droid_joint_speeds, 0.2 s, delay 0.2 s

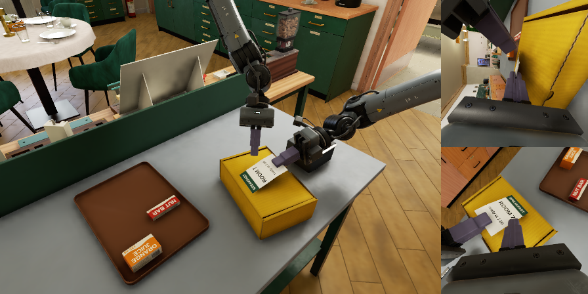R joints 59 14 -135 89 12 -33 -98, 359 57 134, 38 55 -74, 82 -57 0, 0. L joints -14 19 -62 75 57 6 119, 322 118 123, 95 -8 -31, -31 3 -95, 0. Torso joints 775. Base. Camera 735 526 628, -38 -68 -63, -87 49 0

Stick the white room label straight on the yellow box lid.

[-0.16, 0.00, 0.24, -0.14, -0.12, 0.07, -0.15, 0.97, -0.01, -0.09, 0.02, -0.24, 0.01, 0.13, 0.11, 0.96, 0.000, 0.000, 0.000, 0.00]
